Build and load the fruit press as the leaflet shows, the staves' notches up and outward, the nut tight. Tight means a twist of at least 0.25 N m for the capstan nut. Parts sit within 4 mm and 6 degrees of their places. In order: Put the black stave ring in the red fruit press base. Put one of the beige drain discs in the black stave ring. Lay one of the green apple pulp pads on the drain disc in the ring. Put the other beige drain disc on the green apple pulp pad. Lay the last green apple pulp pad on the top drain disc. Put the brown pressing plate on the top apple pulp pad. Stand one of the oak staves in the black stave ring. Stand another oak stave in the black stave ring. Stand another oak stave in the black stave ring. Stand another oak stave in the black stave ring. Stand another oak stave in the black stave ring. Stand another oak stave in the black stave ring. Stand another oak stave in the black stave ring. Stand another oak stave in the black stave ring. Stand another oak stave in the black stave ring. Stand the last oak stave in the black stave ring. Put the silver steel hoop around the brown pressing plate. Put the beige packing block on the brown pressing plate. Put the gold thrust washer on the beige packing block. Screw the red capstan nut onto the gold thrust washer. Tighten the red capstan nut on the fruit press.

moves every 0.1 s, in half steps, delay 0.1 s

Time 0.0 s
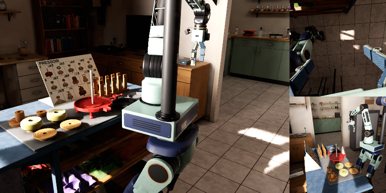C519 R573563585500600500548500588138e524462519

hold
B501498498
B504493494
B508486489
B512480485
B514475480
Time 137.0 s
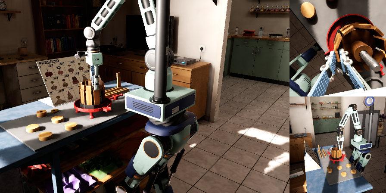C519 R435591564501600500448501585019e496461548

hold
hold
R500478500
R504458501
R523452509500498500500
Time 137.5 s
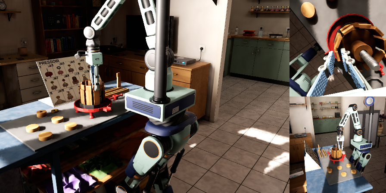C519 R435590564501600500448501585022e497460547

R541462522500496500500
R546482558500494500500
R543498594500492500500
R530506616500490500500
R519506619500490500500
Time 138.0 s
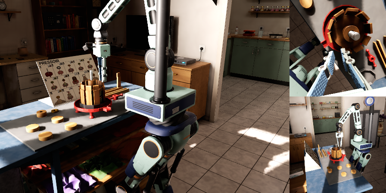C519 R444582576500600500444500583022e505458543

R512506619501492498500
R511506621502492499500
R508506618502492499500
R508506620502492499500
R506506620502490499500
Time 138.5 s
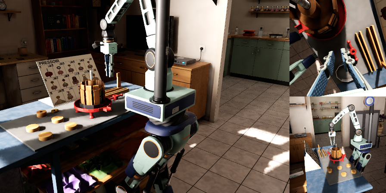C519 R448584609501600499437501578022e499462559

R506506618502490501500
R506504618502492501500
R506506620502492499500
R506506620502492499500
R506506618502492501500
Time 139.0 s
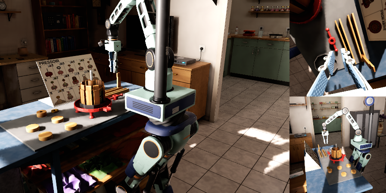C519 R450585642501600499431501572022e494473580

R507506616502490501500
R508506618502490501500
R505506614502492501500
R505510598502494501500
R503522565504496499500
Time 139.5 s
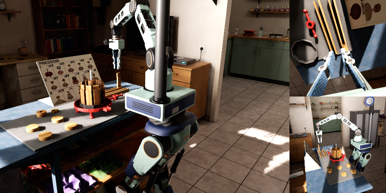C519 R452587674500600499425501566022e492492600

R501530527504498499500
R497520505
hold
hold
hold
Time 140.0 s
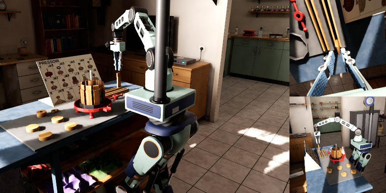C519 R452592683500600500423500564022e490501606

R500500500
R500502500
R500516500
R498532501
R499540502500498500500
